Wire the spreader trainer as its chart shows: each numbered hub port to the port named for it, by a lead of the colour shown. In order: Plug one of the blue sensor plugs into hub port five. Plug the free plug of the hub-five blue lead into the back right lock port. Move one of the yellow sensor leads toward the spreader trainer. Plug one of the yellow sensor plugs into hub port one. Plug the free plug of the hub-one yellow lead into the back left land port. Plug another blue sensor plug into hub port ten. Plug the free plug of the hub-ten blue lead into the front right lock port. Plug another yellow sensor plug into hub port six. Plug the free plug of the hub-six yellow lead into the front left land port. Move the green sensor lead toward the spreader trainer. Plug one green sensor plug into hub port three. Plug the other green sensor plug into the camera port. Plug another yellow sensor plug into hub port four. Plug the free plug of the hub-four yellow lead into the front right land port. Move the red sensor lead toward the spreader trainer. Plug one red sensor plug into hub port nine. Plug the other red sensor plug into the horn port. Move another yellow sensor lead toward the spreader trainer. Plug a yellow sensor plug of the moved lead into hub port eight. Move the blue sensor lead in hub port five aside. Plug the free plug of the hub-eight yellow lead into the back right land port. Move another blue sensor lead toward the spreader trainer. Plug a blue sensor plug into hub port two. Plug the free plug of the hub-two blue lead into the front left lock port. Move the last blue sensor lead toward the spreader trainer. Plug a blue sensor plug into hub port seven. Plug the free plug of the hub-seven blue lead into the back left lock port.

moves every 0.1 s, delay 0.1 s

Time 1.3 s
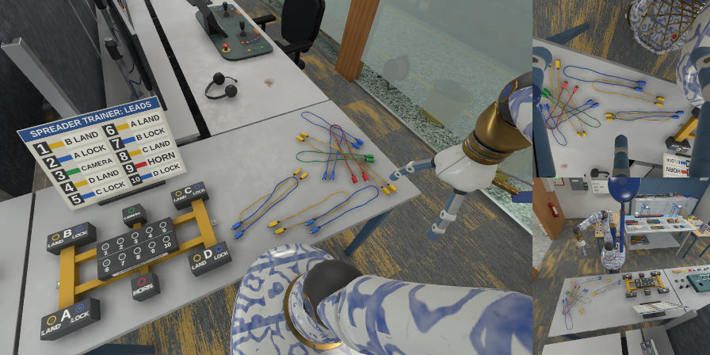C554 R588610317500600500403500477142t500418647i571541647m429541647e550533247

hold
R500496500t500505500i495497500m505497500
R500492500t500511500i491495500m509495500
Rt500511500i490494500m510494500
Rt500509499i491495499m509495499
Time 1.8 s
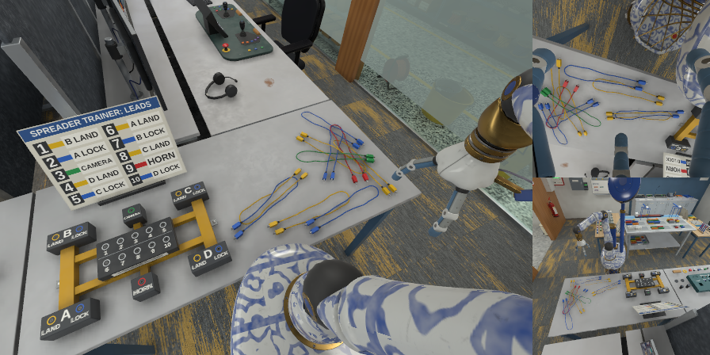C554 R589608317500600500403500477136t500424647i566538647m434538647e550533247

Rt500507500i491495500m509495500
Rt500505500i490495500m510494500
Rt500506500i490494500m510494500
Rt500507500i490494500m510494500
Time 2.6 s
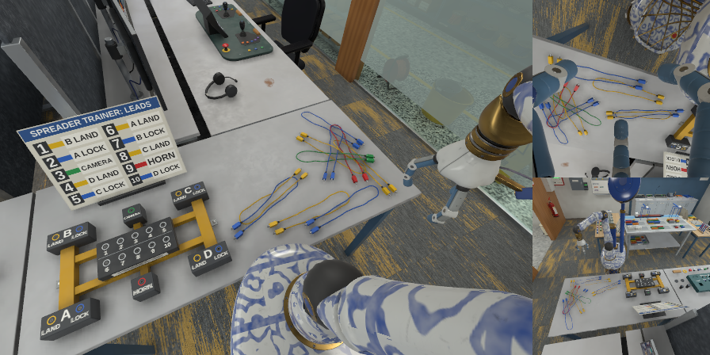C554 R588607318500600500402500478086t500444647i542524647m458524647e550533247

R487495515498517499500t500509500i489494500m511494500
R482495519498521499500t500511500i489494500m511494500
R477496523498524500500t500512500i489494500m511494500
R473499526498528501500t500512500i489494500m511494500
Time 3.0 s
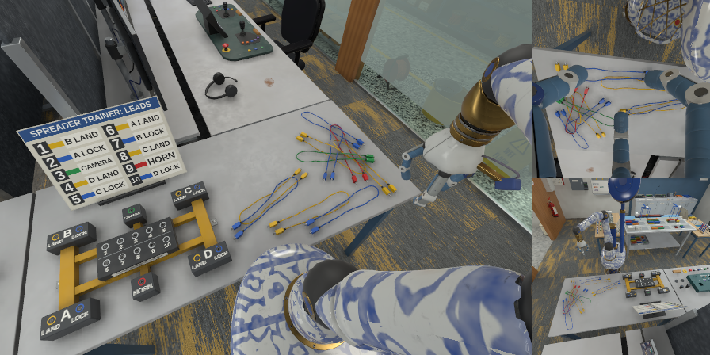C554 R583605323501600498400501502059t500455647i529517647m471517647e545531253

R469503529497532501500t500512500i495497500m505497500e482493534
R464507532495535501500t500512500i495497500m505497500e481494539
R460512533494537502500t500513500i496498500m504498500e483496542
R457518533493539502500t500503499i494496498m506497498
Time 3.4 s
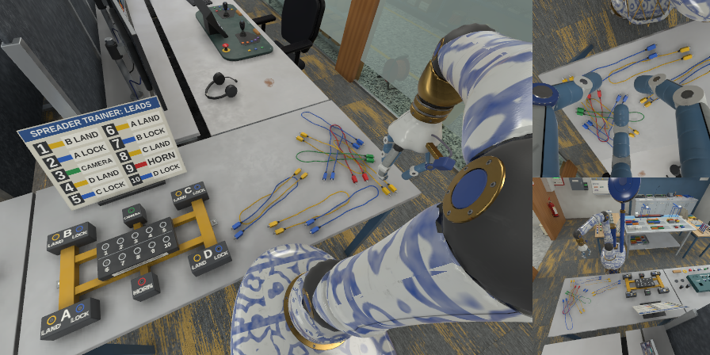C554 R569606336498600492412502547035t500471647i520512647m480512647e538528268

R454524532491541503500t500510495i484491492m516491492
R452528530488542503500t500503500i500499500m500499500e489507548
R451531527486542503500t500507498i494497497m506496497e493510547
R450533523485542503500t500511496i490494494m510494494e496512545
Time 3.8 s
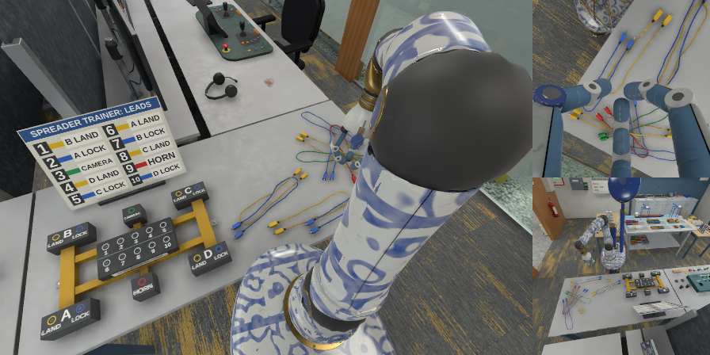C554 R550616349489598482454511588012t500481644i510506643m490506643e532529288

R450534519483541503500t500499501i505503502m495503502e498514543
R452533515481539503500t500495503e501516541
R455530512480536503500e503517537
R457526509480533502500m495503502e505518533
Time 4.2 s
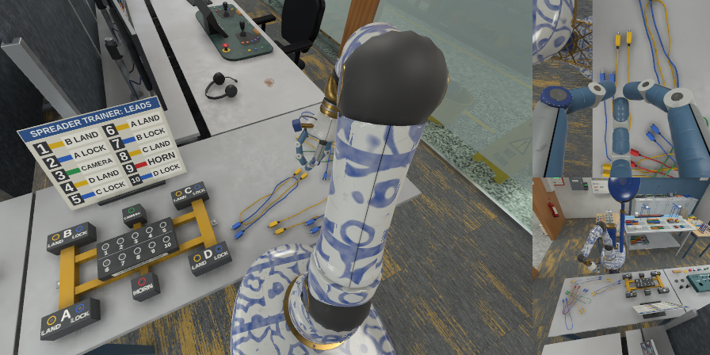C554 R528630357471590469510535593014t500483645i512507645m488507645e531535307

R460523507480530502500e506517528
R465519505481526502500e506516525
R471514504483522501500e506514520
R476510503486517501500e505511515
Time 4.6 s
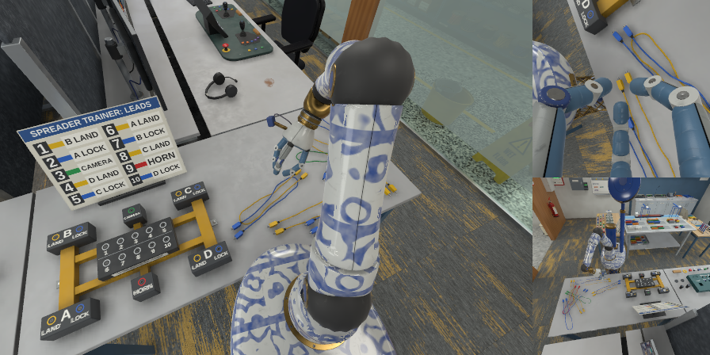C554 R510640360453579460546561565023t500480646i517509646m483510646e532543321

R482507501490513501500e505509510
R489504501493509501500
R496502500
R499500500
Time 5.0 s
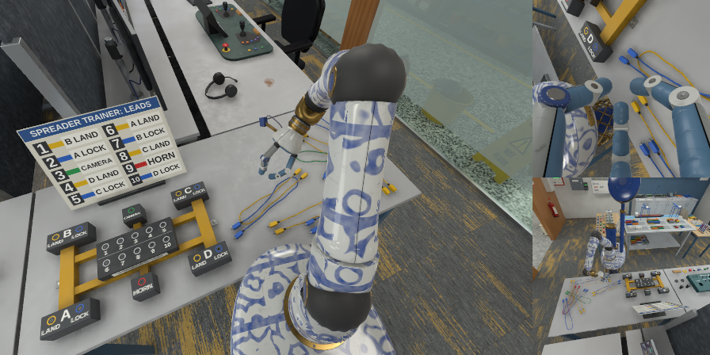C554 R502643361444571457556570544023t500480646i517509646m483510646e534547326

hold
hold
hold
R496508497
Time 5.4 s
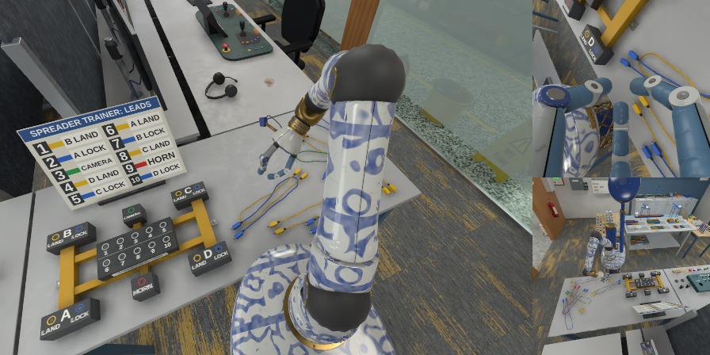C554 R501643361444571457556571543023t500480646i517509646m483510646e534547326

R492516493
R491517493
R492514494500500500500
R495508496
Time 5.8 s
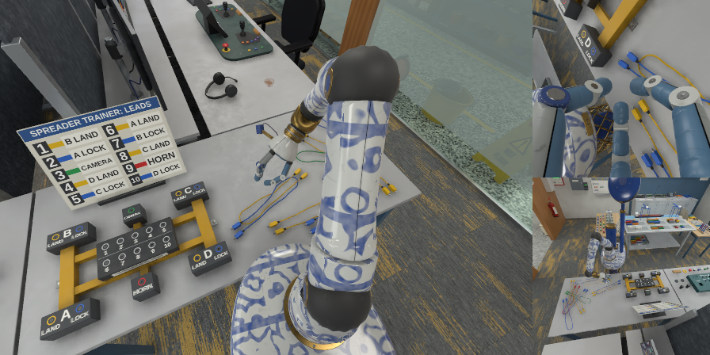C554 R498649359444571457556571543023t500480646i517509646m483510646e533548328

hold
R500500500
hold
R499501499
R492503491
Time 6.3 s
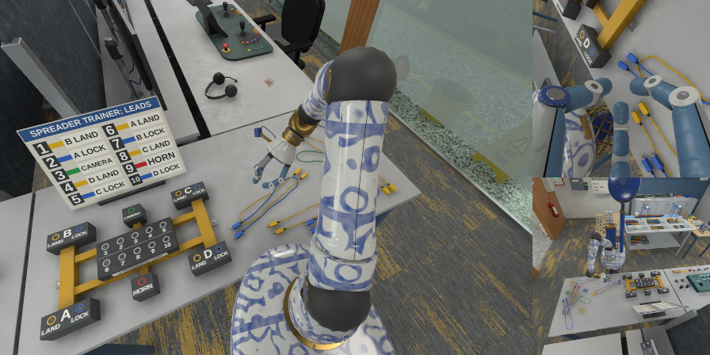C554 R497651358444571457556571543023t500480646i517509646m483510646e533549328

R484507482
R477514476
R475522474
R481533480
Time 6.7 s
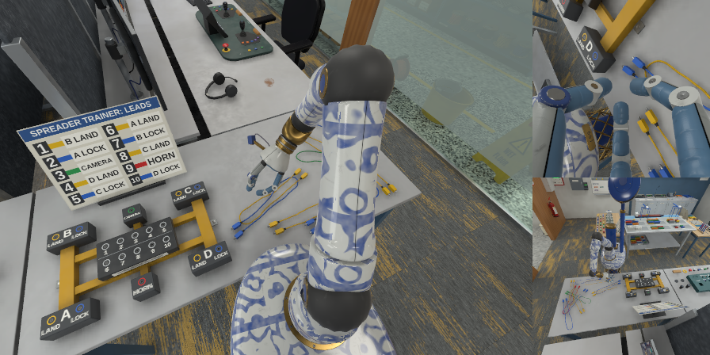C554 R491654352444571457556571543023t500480646i517509646m483510646e531548327

R490541489500501500500
R496544496
R499543498
R500535500
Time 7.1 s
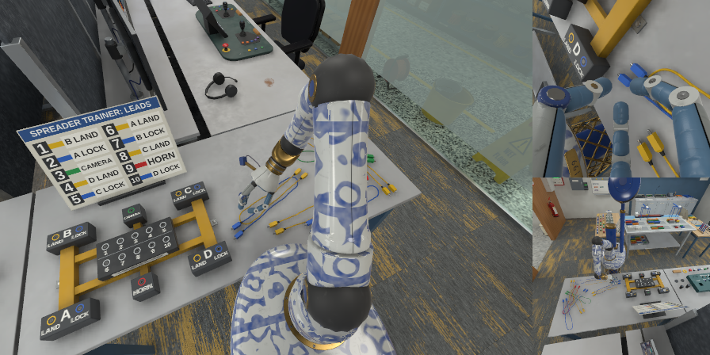C554 R485671346443570457556571542023t500480646i517509646m483510646e529556335

R500525500
R500513500
hold
hold
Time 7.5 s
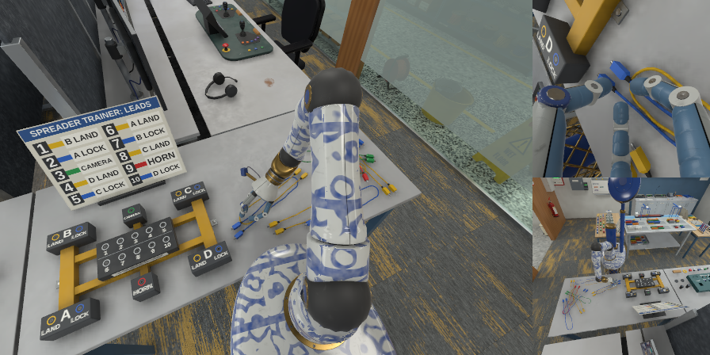C554 R485682346443570457556571542023t500480646i517509646m483510646e529564342

hold
R496501497500496500500
R490503493500491500500
R486505490500489500500
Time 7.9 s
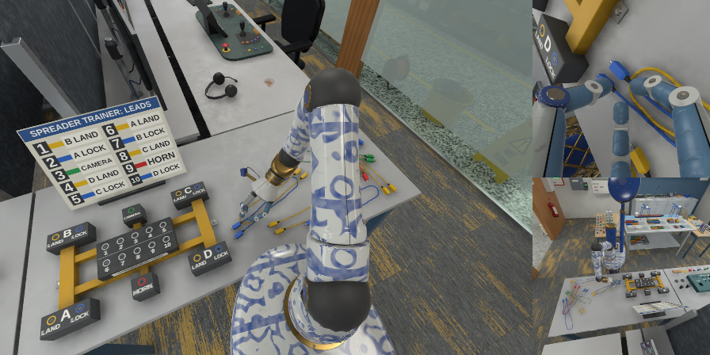C554 R485683346444571456556571544023t500480646i517509646m483510646e529564342

R486506489501488500500
R488507491501490500500
R490509492500493500500
R493510495
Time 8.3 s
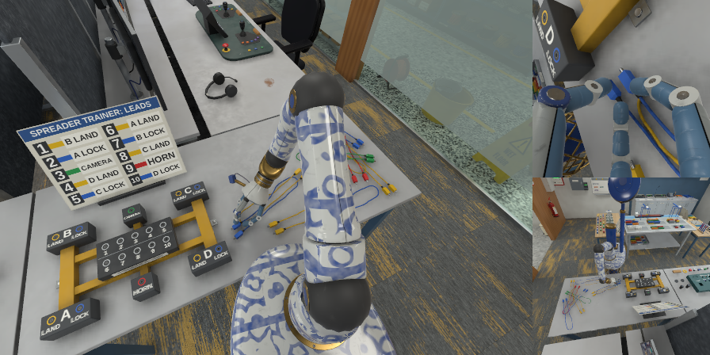C554 R479685341452571448548570553023t500480646i517509646m483510646e522567343

R497509498500501500500
R500506499500505499500
R500502500500509499500
R500501500501511500500
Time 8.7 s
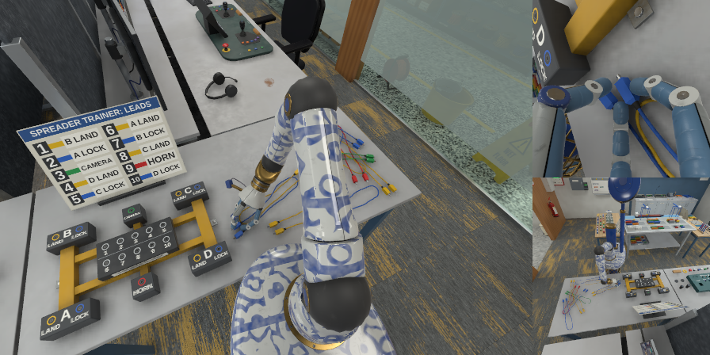C554 R478689340452571448548571552023t500480646i517509646m483510646e521570345

R501501499500512500500
R501502499500509500500
R500504500500505501500
R500503500500503501500i501502501m499502501
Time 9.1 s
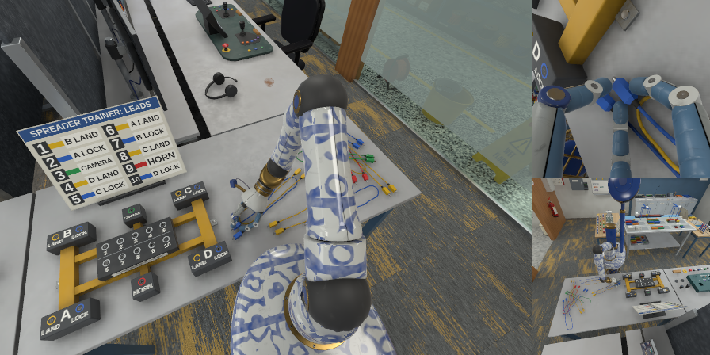C554 R477690340445571456556570544022t500480646i517508646m483508646e525568344

hold
Ri501504502m499505502
Ri501505502
Rt500502500i499503501m501503501
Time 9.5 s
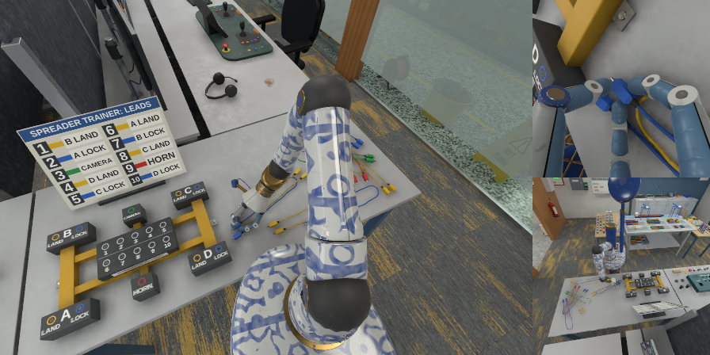C554 R478690340444571458556571543021t500480646i517507646m484507646e527569345

Rt500504500i496500501m504501501
Rt500504501m504500501
Rt500504500i495500500m504500500
Rt500505500i495499500m505500500
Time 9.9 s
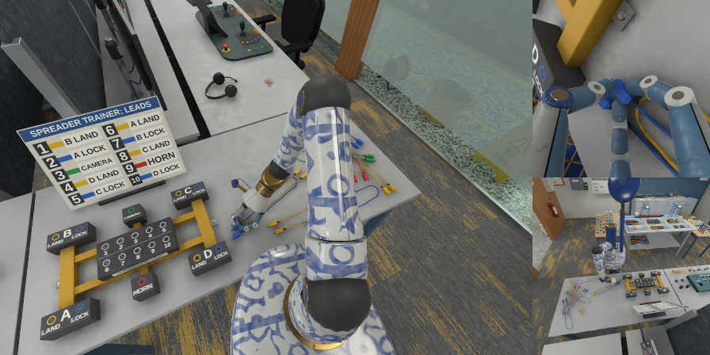C554 R478690340444571458556571543015t500483647i514506646m486506646e527569345

Rt500506500i499502500m501502500
Rt500505500
Rt500505500m500503500
Rt500503498i494499498m506499498
